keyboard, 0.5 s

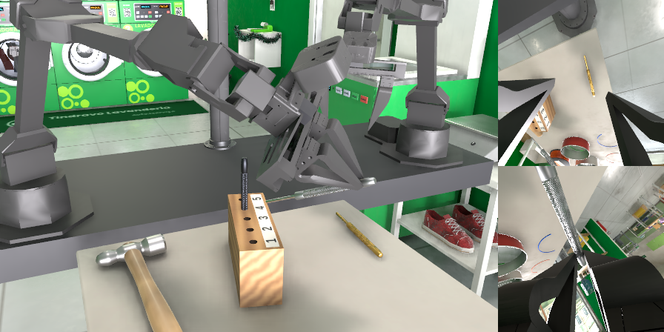R 121 205 494, 80 60 -3, 32 -39 87, 9. L 166 213 756, -8 99 -9, 97 5 -23, 66. Camera 396, 0 36 93, 100 0 0

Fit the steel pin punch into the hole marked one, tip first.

R> a36 r31 w3 k4 q10 l17 x4 L> d3 f11 s28 k4 e17 j1
